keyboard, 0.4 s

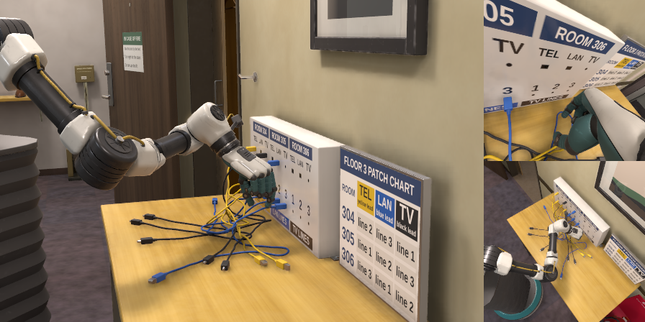R 32 392 1506, 9 99 13, 87 -1 -49, 17, tips 15 25 124, 15 69 125, 6 44 74, -10 40 66, -21 39 59. Base. Camera 496, 0 19 98, 100 2 0

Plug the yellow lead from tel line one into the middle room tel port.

> d10 f3 s24 k9 q12 j4 x1
